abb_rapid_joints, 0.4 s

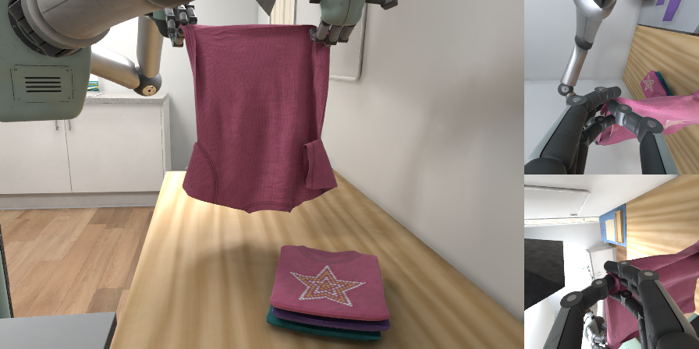R joints 126 84 -104 101 -51 48 -108, 547 -325 463, 38 82 -42, -18 -39 -91, 0, tips 0 -3 142, 23 -1 143, 0 14 148, -23 1 143. L joints 62 20 -36 135 -65 2 97, 316 -143 463, -13 -95 -27, 4 27 -96, 0, tips 0 3 142, 23 4 143, 0 -14 149, -23 4 143. Torso joints 749. Base. Camera -21 -988 398, 52 81 -27, 84 -54 3
T_ROB_R: MoveAbsJ [125.9,83.8,-103.6,100.7,-50.7,47.9,-107.8], vmax, fine, tool0;
T_ROB_R: g_MoveTo 0.0;
T_ROB_R: Set_thumb [0.0,-3.0,142.4];
T_ROB_R: Set_index [23.0,-1.0,143.2];
T_ROB_R: Set_middle [0.0,14.1,148.4];
T_ROB_R: Set_ring [-23.0,1.0,143.2];
T_ROB_L: MoveAbsJ [62.4,20.1,-35.5,135.1,-64.9,1.8,97.2], vmax, fine, tool0;
T_ROB_L: g_MoveTo 0.0;
T_ROB_L: Set_thumb [0.0,3.1,142.1];
T_ROB_L: Set_index [23.0,3.5,142.7];
T_ROB_L: Set_middle [0.0,-13.9,148.8];
T_ROB_L: Set_ring [-23.0,3.9,142.6];
Set_torso [748.6];
Set_base [0.0,0.0,0.0];

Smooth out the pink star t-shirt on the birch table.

T_ROB_R: MoveAbsJ [125.9,83.9,-103.5,100.5,-50.6,48.3,-107.9], vmax, fine, tool0;
T_ROB_R: Set_thumb [0.0,7.8,136.4];
T_ROB_R: Set_index [23.0,-0.3,143.2];
T_ROB_R: Set_middle [0.0,-1.9,142.4];
T_ROB_R: Set_ring [-23.0,0.0,142.7];
T_ROB_L: MoveAbsJ [62.4,20.0,-35.5,135.0,-64.7,1.8,97.3], vmax, fine, tool0;
T_ROB_L: Set_thumb [0.0,-8.8,135.9];
T_ROB_L: Set_index [23.0,3.0,142.7];
T_ROB_L: Set_middle [0.0,4.1,142.0];
T_ROB_L: Set_ring [-23.0,3.2,142.6];
Set_base [0.0,-0.1,0.0];
